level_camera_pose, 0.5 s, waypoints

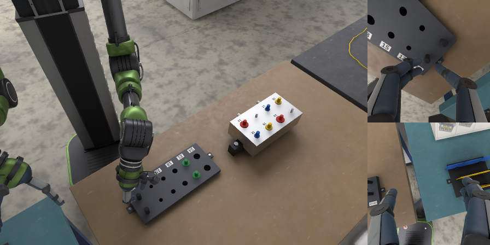R -398 692 254, 20 85 -49, -89 -6 -46, 126, tips 0 -75 146, 12 74 147, -12 74 147. L -153 815 367, 0 100 0, -33 0 -94, 24, tips 0 22 145, 12 -20 146, -12 -20 146. Base. Camera 896, 0 79 62, 100 0 0
R401673314520585451411494454126t500500500i500500500m500500500 L462704342500600500467500406024t500500500i500500500m500500500 B500500500

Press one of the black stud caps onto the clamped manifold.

R400673313 L462711342500600500467500406020t500497499i500501500m500502500
